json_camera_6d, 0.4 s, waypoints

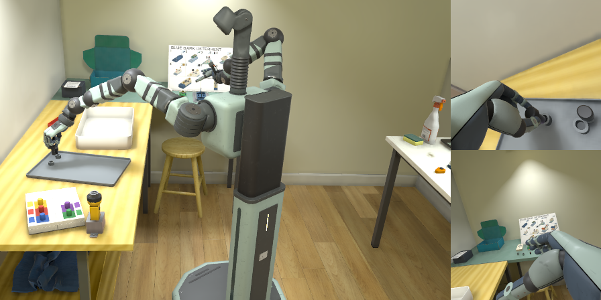R -119 -356 2222, -88 20 43, 26 -56 79, 81, tips 13 -10 103, 18 89 104, 3 90 105, -11 90 102. L -718 -18 1925, -17 84 51, 76 -22 61, 7, tips 12 -26 104, 13 -54 105, 5 -36 56, -8 -34 50. Base. Camera 911, 7 -91 -41
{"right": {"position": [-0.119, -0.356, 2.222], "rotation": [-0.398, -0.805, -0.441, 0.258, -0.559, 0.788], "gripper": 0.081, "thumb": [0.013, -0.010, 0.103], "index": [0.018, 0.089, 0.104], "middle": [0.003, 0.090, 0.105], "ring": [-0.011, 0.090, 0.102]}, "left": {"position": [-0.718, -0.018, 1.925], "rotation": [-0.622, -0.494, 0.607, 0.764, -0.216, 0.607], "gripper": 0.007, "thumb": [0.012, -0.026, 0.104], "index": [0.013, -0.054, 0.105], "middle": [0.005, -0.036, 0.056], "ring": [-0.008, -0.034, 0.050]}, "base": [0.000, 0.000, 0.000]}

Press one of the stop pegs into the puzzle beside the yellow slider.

{"right": {"position": [-0.119, -0.355, 2.222], "rotation": [-0.397, -0.805, -0.442, 0.258, -0.560, 0.787], "gripper": 0.081, "thumb": [0.013, -0.010, 0.103], "index": [0.018, 0.089, 0.104], "middle": [0.003, 0.090, 0.105], "ring": [-0.011, 0.090, 0.102]}, "left": {"position": [-0.700, 0.006, 1.835], "rotation": [-0.726, -0.458, 0.513, 0.663, -0.265, 0.700], "gripper": 0.000, "thumb": [0.014, -0.043, 0.098], "index": [0.015, -0.038, 0.099], "middle": [0.005, -0.037, 0.054], "ring": [-0.008, -0.034, 0.048]}, "base": [0.000, 0.000, 0.000]}
